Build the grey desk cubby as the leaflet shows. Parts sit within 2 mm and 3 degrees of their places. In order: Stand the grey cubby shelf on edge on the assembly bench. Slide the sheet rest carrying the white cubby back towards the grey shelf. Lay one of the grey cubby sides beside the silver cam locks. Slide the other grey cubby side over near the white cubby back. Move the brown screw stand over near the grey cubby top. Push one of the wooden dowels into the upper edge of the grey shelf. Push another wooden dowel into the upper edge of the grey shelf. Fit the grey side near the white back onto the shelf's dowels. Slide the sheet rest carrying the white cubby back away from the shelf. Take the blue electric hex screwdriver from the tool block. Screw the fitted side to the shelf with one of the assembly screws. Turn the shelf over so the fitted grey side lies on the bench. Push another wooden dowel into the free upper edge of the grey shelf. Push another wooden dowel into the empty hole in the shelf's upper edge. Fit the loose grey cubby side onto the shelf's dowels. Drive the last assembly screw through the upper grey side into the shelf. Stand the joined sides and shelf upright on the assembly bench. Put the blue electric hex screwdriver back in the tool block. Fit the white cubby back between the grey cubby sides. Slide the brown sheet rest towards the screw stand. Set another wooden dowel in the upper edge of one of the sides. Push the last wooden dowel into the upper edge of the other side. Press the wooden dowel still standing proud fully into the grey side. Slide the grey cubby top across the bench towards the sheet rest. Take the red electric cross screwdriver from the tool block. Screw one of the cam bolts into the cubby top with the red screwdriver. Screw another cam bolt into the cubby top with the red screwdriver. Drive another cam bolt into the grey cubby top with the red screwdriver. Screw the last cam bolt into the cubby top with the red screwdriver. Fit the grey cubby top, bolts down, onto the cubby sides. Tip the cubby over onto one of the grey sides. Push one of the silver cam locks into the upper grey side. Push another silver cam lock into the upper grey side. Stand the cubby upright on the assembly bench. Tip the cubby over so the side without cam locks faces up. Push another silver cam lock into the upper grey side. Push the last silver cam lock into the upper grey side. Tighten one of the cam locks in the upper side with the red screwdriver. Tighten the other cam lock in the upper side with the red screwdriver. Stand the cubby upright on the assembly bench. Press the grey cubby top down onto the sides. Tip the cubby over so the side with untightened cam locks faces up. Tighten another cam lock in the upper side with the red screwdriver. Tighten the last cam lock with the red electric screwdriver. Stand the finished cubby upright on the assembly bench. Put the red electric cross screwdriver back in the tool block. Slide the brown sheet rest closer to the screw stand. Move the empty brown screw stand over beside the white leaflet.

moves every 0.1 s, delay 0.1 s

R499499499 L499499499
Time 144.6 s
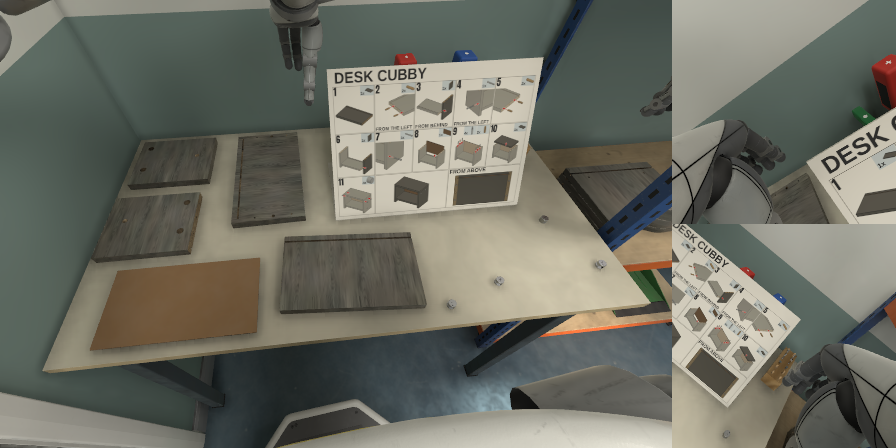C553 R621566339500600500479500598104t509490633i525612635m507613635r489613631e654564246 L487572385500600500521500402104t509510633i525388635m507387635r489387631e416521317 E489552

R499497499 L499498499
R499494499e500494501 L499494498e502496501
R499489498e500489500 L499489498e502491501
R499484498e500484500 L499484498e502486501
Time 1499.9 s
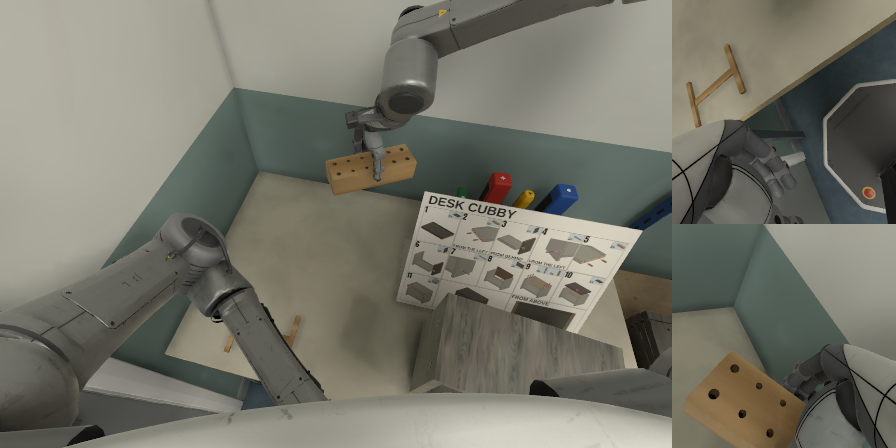C556 R520619367507598479473522594055t513515634i525586635m507586636r489586632e593516331 L472678233477581446512447416026t515471635i525429636m507428635r489428631e440611307 E495556

R553481498499516498500t503546486e532487477
R554483497499516498500t503546486e532490476
R554485496499516497500t503545486e532493475
R555485496499515497500t503546485e529494474
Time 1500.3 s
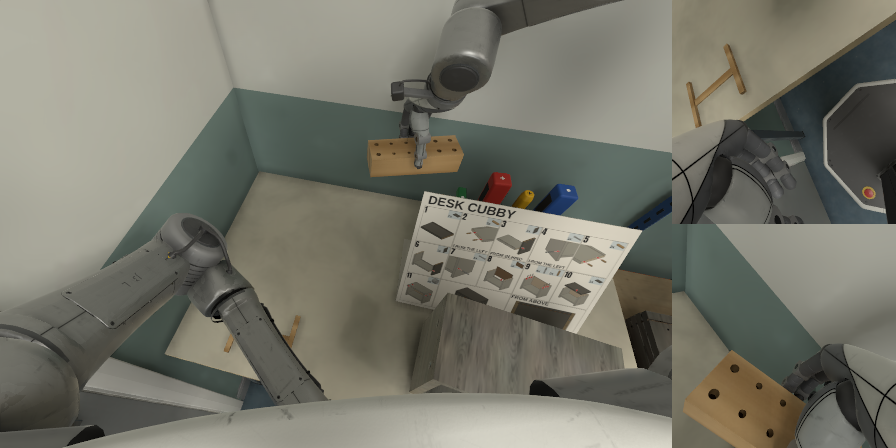C556 R542611368503597477496523597055t513515634i525586635m507586636r489586632e607510320 L472678233477581446512447416026t515471635i525429636m507428635r489428631e440611307 E495556

R554485496499515497500t503546485
R554484496499516498500t503546486
R554484496499516498500t503545486
R555485495498516497500t503545486
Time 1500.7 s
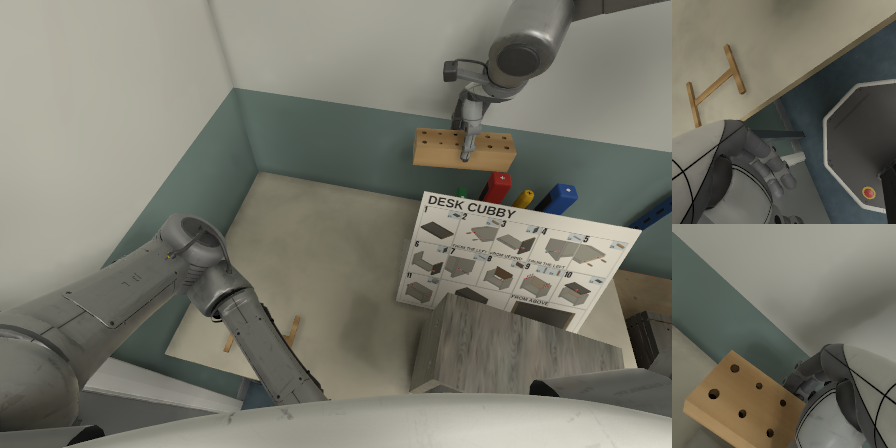C556 R564605367500597475518524595055t513515634i525586635m507587636r489586632e620508308 L472678233477581446512447416026t515471635i525429636m507428635r489428631e439611307 E495556

R554486495498516497500t503545486e520499474
R554487495499516497500t503545486e518500475
R554491494500516497500t503545486e517502476
R555497492499516497500t503545486e516505478
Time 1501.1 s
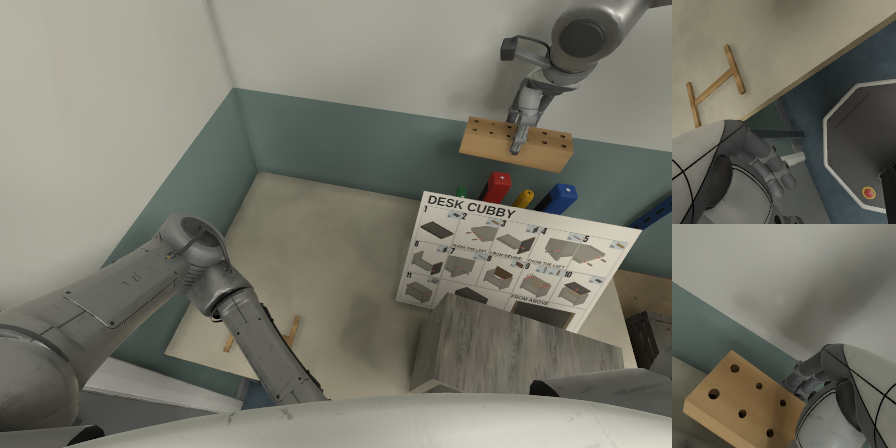C556 R587600366497596474540525588055t513515634i525586635m507586636r489586632e630508296 L472678233477581446512447416026t515471635i525429636m507428635r489428631e439610307 E495556

R555503490499516497500t503546485e515508480
R553508489500515497500t503545485
R552512487500515496500t503545486
R552514486499515496500t503545486
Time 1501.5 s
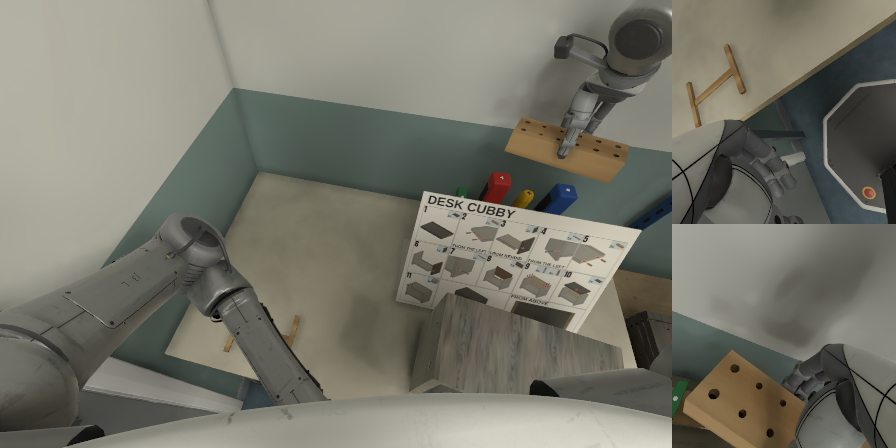C556 R609602362494596474560524576055t513515634i525586635m507587636r489586632e637511286 L472678233477581446512447416026t515471635i525429636m507428635r489428631e439610308 E495556

R551513487499515496500t503545486
R551514487500515496500t503545486
R551514487500514496500t502545486
R551514486500514497500t502545486
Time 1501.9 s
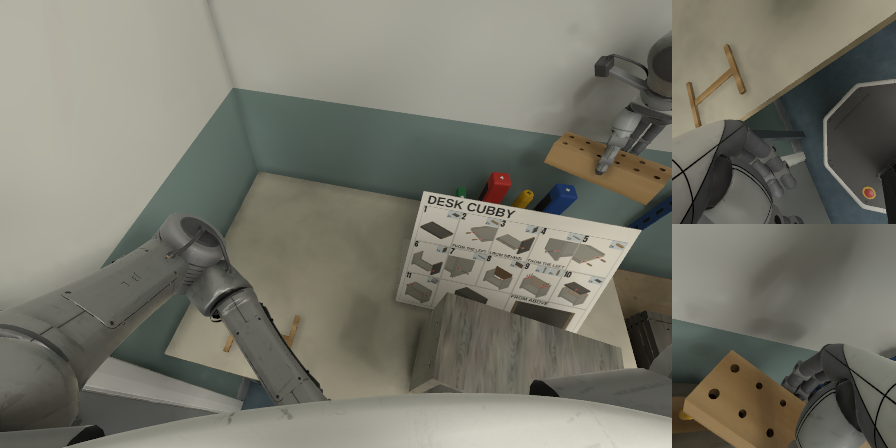C556 R631608358493596474576522561055t513515634i525586635m507586636r489586632e642515280 L471678233477581446512447416026t515471635i525429636m507428635r489428631e439610308 E495556

R551515486500515497500t502545486e506512495
R549517486500516497500t502545486e505514499
R544521487501518497500t502545486e502511504
R536524488503519498500t502545486
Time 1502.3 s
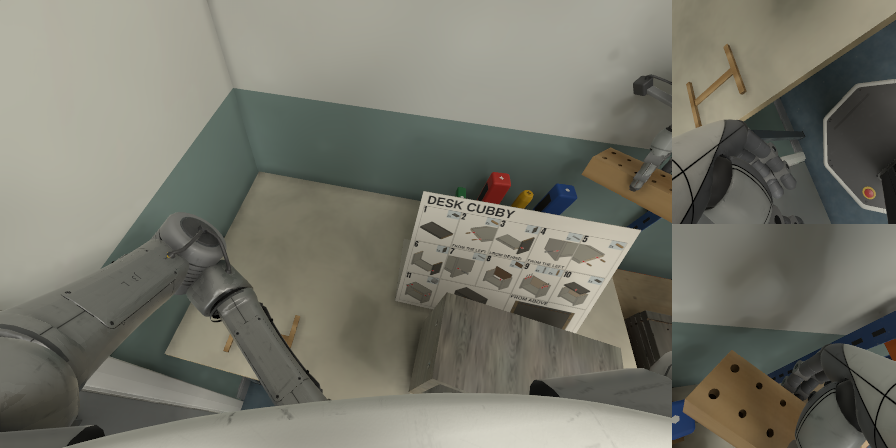C556 R653616353491597475588519544055t513515634i525586635m507586636r489586632e644519277 L471678233477581446512447416026t515471635i525429636m507428635r489428631e439610308 E495556

R524527490504519499500t502545486
R514529491505519500500t502545486
R508529493506518500500t502545486
R506529493506518500500t502545486
